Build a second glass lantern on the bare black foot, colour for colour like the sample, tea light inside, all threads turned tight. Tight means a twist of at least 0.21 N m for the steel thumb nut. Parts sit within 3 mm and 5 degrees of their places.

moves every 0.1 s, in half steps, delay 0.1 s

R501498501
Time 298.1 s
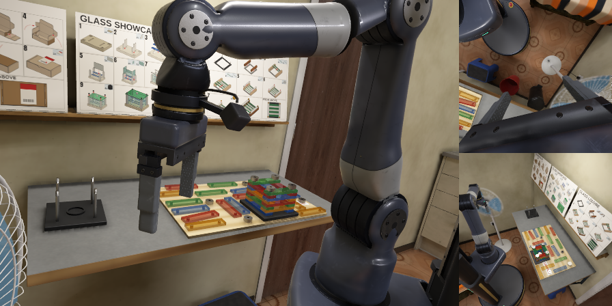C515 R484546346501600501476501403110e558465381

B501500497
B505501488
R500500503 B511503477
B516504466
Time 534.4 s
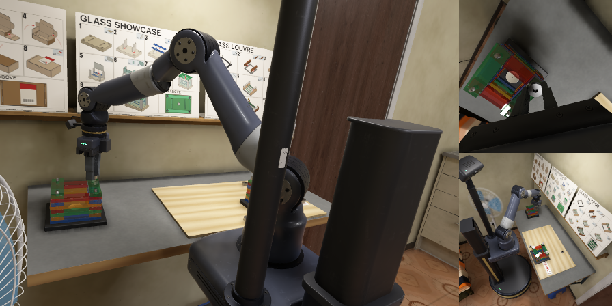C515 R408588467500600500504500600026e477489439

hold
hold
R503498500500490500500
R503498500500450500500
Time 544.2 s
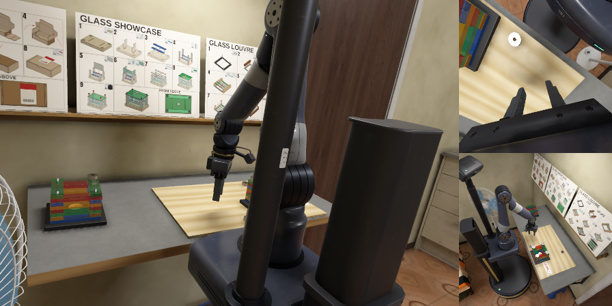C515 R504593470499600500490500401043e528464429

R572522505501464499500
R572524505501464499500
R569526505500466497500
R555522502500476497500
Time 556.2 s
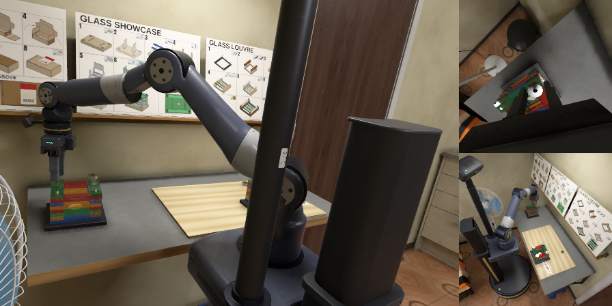C515 R387587456500600500463500593036e465501434

R503498500500390500500
R503498500500390500500
R503498500500390500500
R503498500500392500500
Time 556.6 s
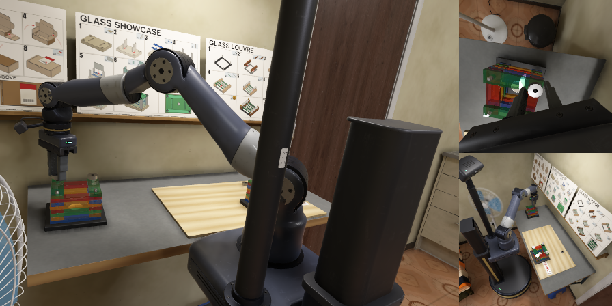C515 R387587456500600500407500536036e465501435

R503500500501394501500
R503500500501390501500
R503498500501392499500
R501498499501390499500
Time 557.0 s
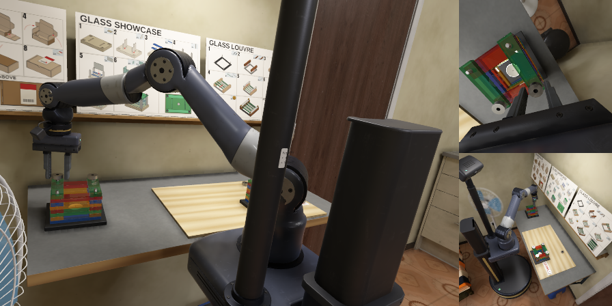C515 R387588456500600500410500456036e465501435

R501498499500390500500
R503498500500392500500
R503498500500392500500
R503498500500392500500
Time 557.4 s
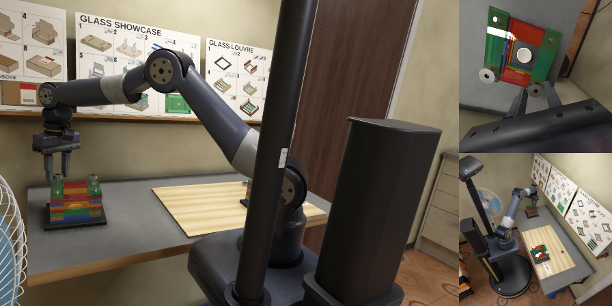C515 R387588456500600500472500404036e465501435

R503498500501390501500
R503500500501390501500
R503498500501392499500
R503498500501392499500
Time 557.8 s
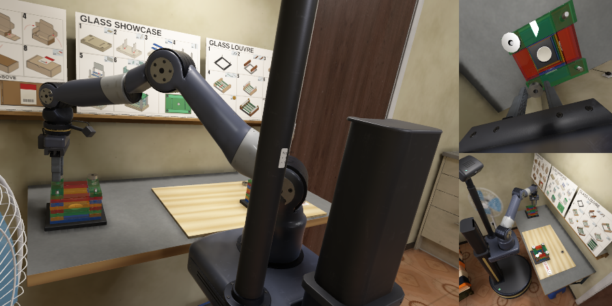C515 R387588456500600500553500415036e465502435

R501498499501392501500
R501498499501392501500
R503498500500392500500
R503500500500390500500
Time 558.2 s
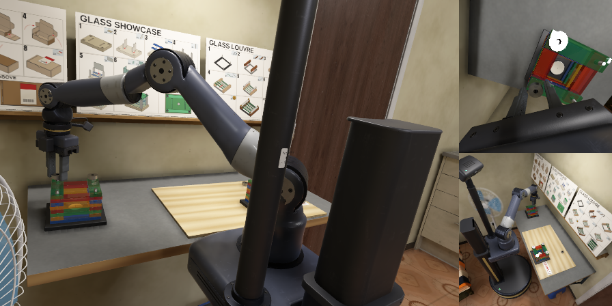C515 R387588456500600500596500471036e465501435

R503500500500408500500
R503498500501452501500
hold
R503498500500498500500
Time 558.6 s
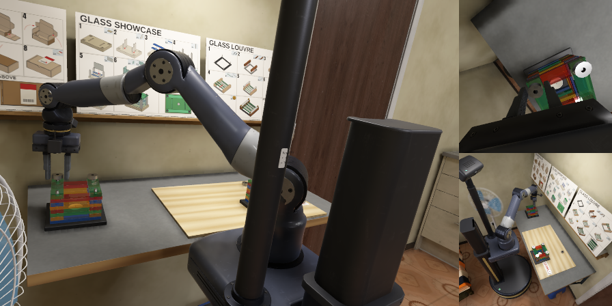C515 R387588456500600500595500533036e465501435

R501498499500500500481
hold
R503498500
hold
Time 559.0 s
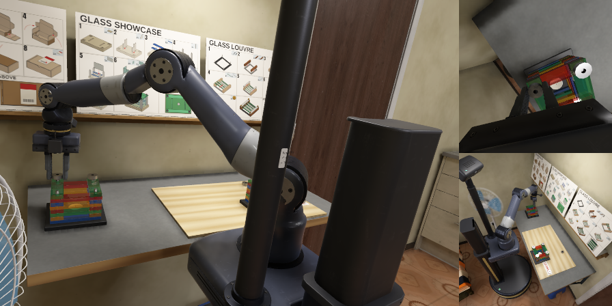C515 R387588456500600500594500533028e465501435

R503498500500518500500
R503498500500560500500
R503498500500594500500
R501498499500608500500
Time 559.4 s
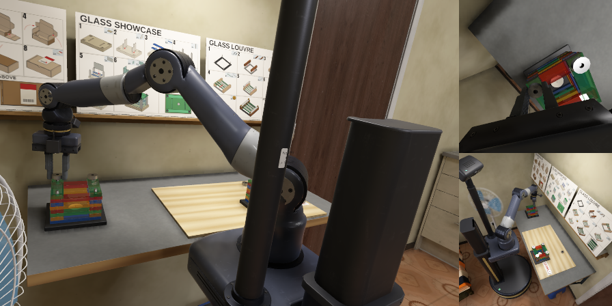C515 R387588456500600500599500514027e465501435

R501498499499608501500
R501498499499610501500
R501498499499610501500
R501498499499608501500
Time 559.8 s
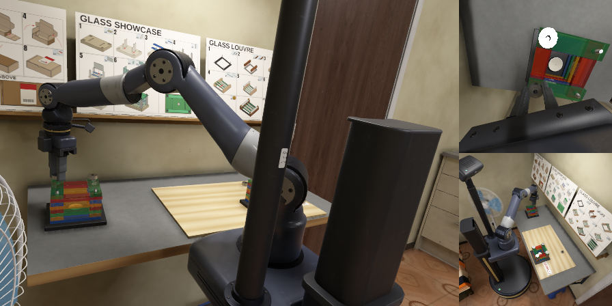C515 R387588456500600500570500429027e465501434

R500498500499610501500
R500498500499608501500
R500498500499608501500
R500498500499608501500
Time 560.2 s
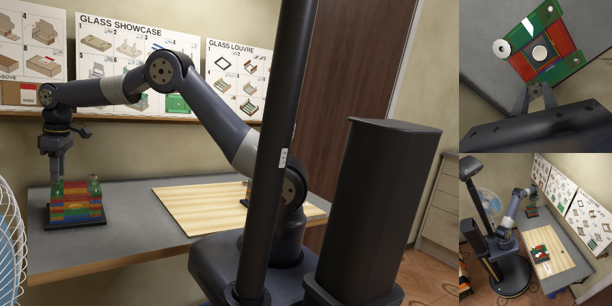C515 R387588456501600500495500400027e465502434

R500498500499610501500
R501498501499610501500
R501498501499608501500
R501498501499608501500
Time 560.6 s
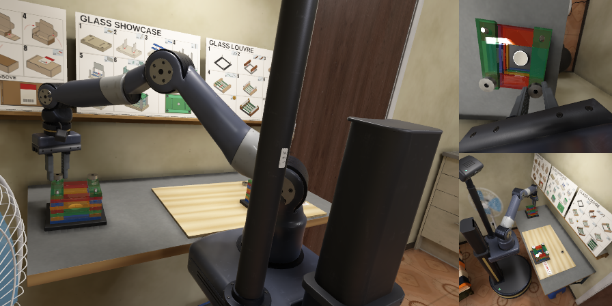C515 R387588456501600500423501437027e464502435

R501498501499608501500
R501498501499608501500
R501498501501610501500
R501498501501608501500
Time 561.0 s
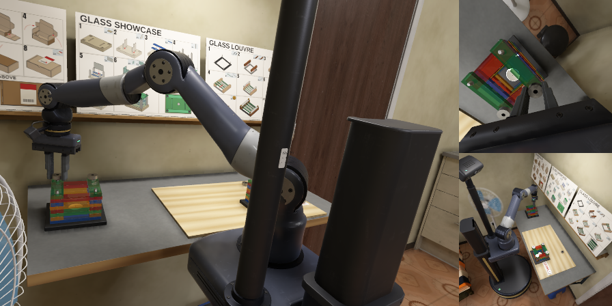C515 R387588456501600500400501504027e464502435

R501498501499608501500
R501498501499610501500
R501498501501610501500
R501498501501610501500
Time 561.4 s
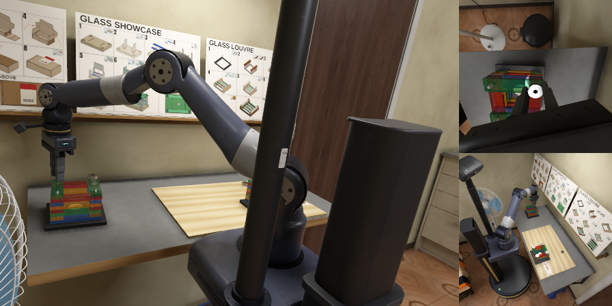C515 R387588456500600500443501582027e464502435

R503498500500592500500
R503498500500550500500
hold
hold
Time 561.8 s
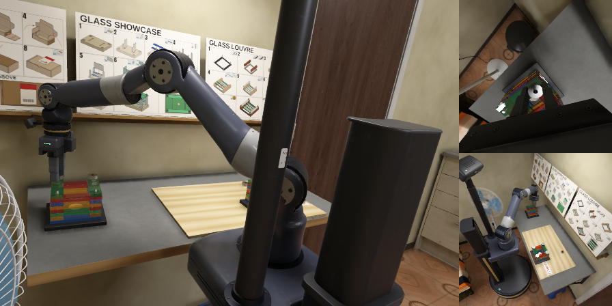C515 R387588456500600500492500600027e465502435

R503498500500500500510
R503498500500500500509
hold
hold
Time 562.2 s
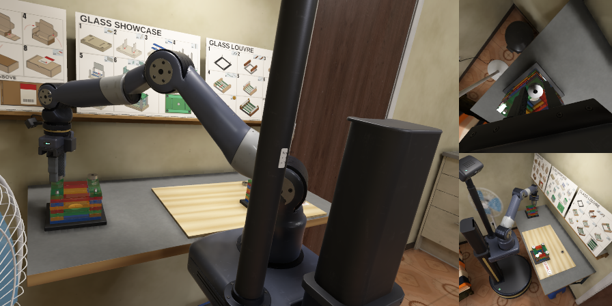C515 R387588456501600500493500600037e464502435

R503498500501498501500
R503498500501462501500
R501498499500418500500
R501498499500398500500
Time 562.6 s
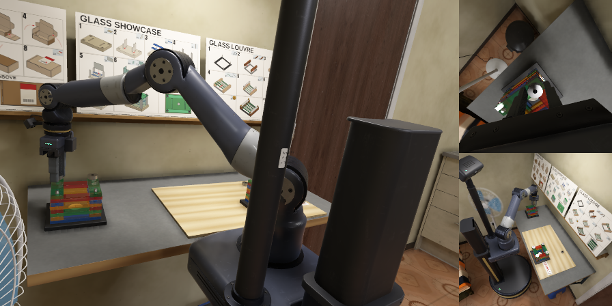C515 R387588456500600500472500596036e465502435

R503498500500394500500
R503496500500390500500
R503498500500390500500
R503498500500392500500
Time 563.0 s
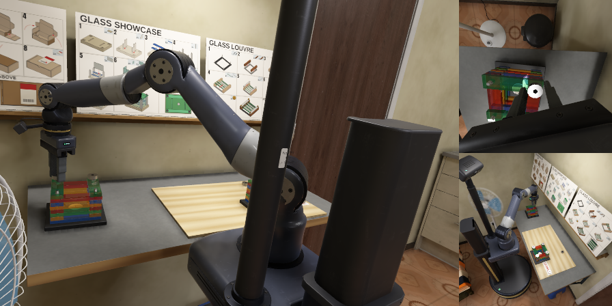C515 R387588456500600500411500545036e465502435

R503498500501392501500
R503498500501390501500
R503498500501392499500
R501498499501392499500
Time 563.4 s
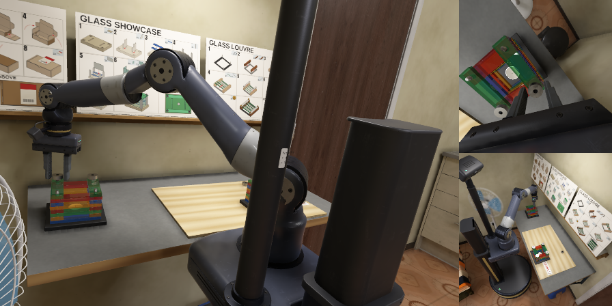C515 R387588456500600500403500475036e465501435

R501498499500392500500
R503498500500392500500
R503498500501390501500
R503498500501390501500
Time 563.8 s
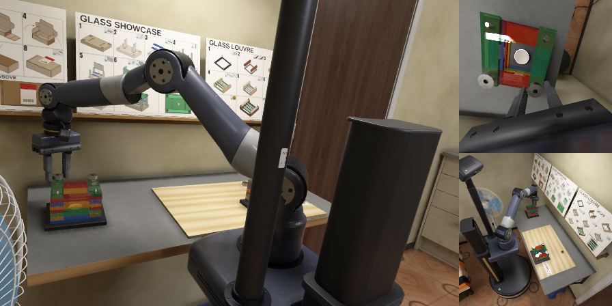C515 R387588456500600500462500407036e465501435

R503496500501392499500
R503496500501392499500
R501498499500392500500
R503498500500392500500
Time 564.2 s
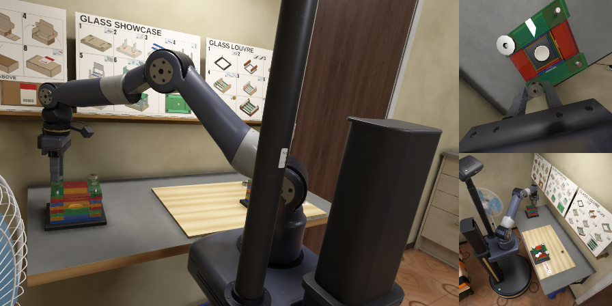C515 R387588456500600500544500410036e465502435

R503498500501392501500
R503498500501392501500
R503498500501392499500
R503498500501392499500
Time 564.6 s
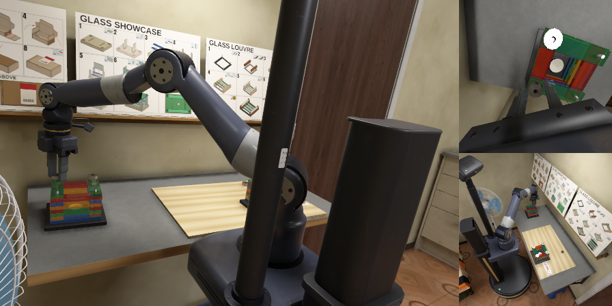C515 R387588456500600500592500461036e465501435

R501498499500394500500
R503498500501428501500
R503498500501470501500
hold
